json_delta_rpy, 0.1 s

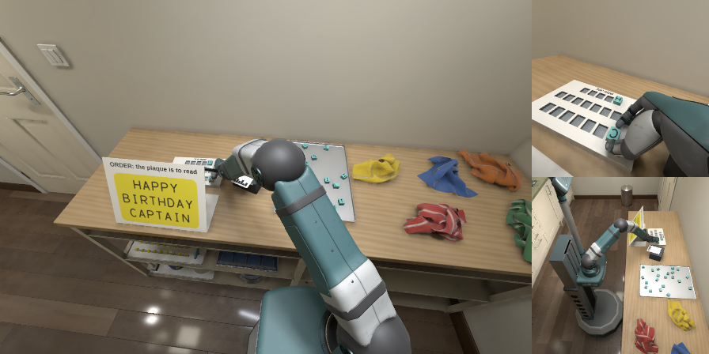R 576 482 35, -7 52 -85, 100 7 -4, 15, tips 15 25 124, 16 67 125, 7 45 63. Base. Camera 16 182 747, 63 7 -77, 12 -99 0

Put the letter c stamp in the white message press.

{"arm": {"position": {"x": -0.1, "y": -0.3, "z": 5.6}, "grip": 0.17}}
